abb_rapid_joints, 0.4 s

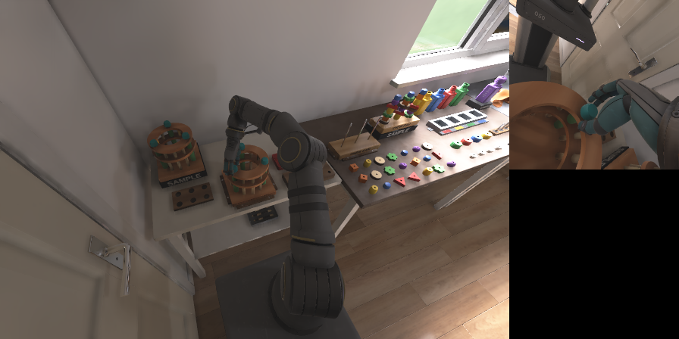R joints 25 60 46 59 -9 97 -126, 502 35 167, 0 0 -100, -73 68 0, 38, tips 12 14 105, 20 64 106, 6 65 105. Torso joints 574. Base. Camera 13 132 742, 61 -22 -76, -34 -94 0
MoveAbsJ [25.5,59.6,45.6,58.7,-9.0,96.9,-125.5], vmax, fine, tool0;
g_MoveTo 38.2;
Set_thumb [12.4,13.8,104.6];
Set_index [20.5,64.2,105.6];
Set_middle [5.8,65.0,105.3];
Set_torso [574.3];
Set_base [0.0,0.0,0.0];

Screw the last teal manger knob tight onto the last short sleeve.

MoveAbsJ [25.8,59.1,45.6,59.6,-8.4,95.9,-124.4], vmax, fine, tool0;
g_MoveTo 25.4;
Set_thumb [12.4,20.8,104.6];
Set_index [20.5,58.2,105.6];
Set_middle [5.8,60.0,105.3];
Set_base [0.1,0.0,0.0];
